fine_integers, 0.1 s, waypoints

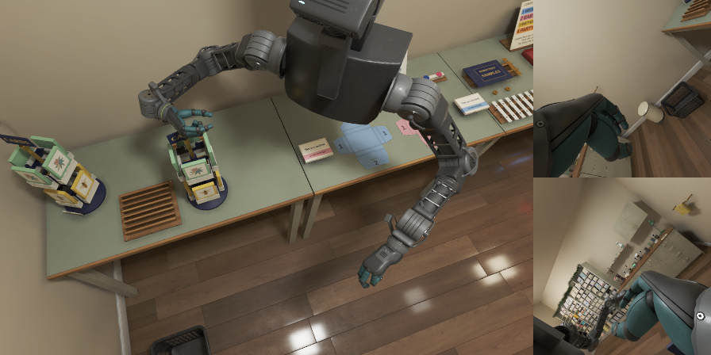R 310 -310 517, -52 86 1, 86 52 -1, 17, tips 15 24 124, 15 69 125, 7 43 74, -10 40 66. L 492 335 281, 42 20 -89, -76 60 -22, 24, tips 15 -27 125, 24 -66 126, 6 -66 125, -10 -40 66. Base. Camera 794 137 1311, -42 -21 -88, -43 90 -1
31028,-30981,51665,-8001,-14091,-7986,1670,1476,2443,12411,1524,6894,12527,657,4332,7449,-982,3988,6638,49236,33535,28054,-12188,23643,-192,2409,1502,-2727,12462,2408,-6632,12568,605,-6640,12519,-1004,-4012,6574,0,0,0

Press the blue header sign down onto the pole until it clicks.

30865,-31113,51158,-7840,-14156,-7827,1581,1487,2432,12413,1508,6890,12527,653,4341,7469,-984,3988,6648,49270,33529,28022,-12149,23617,-170,2521,1536,-2708,12472,2406,-6627,12570,605,-6732,12453,-1006,-4011,6583,-3,-1,-3
